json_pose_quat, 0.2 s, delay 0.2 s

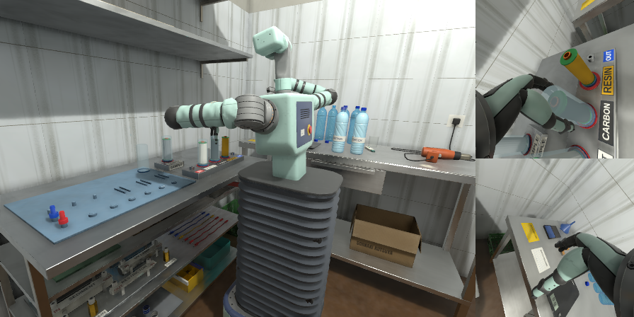R 270 -506 314, 0 0 -100, 50 -87 1, 81, tips 13 -10 103, 18 89 104, 3 90 105. L 446 -87 151, -1 0 -100, -75 67 1, 66, tips 13 0 104, 20 -79 105, 5 -79 105. Base. Camera -303 924 393, 49 -83 -26, -86 -52 3
{"right": {"position": [0.270, -0.506, 0.314], "rotation": [0.003, 0.966, 0.259, 0.002], "gripper": 0.081, "thumb": [0.013, -0.010, 0.103], "index": [0.018, 0.089, 0.104], "middle": [0.003, 0.090, 0.105]}, "left": {"position": [0.446, -0.087, 0.151], "rotation": [0.004, 0.409, -0.913, -0.002], "gripper": 0.066, "thumb": [0.013, 0.000, 0.104], "index": [0.020, -0.079, 0.105], "middle": [0.005, -0.079, 0.105]}, "base": [0.000, 0.000, 0.000]}

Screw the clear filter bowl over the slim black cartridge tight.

{"right": {"position": [0.269, -0.506, 0.313]}, "left": {"position": [0.446, -0.088, 0.151], "rotation": [0.003, 0.736, -0.677, 0.000], "thumb": [0.013, 0.001, 0.104]}}
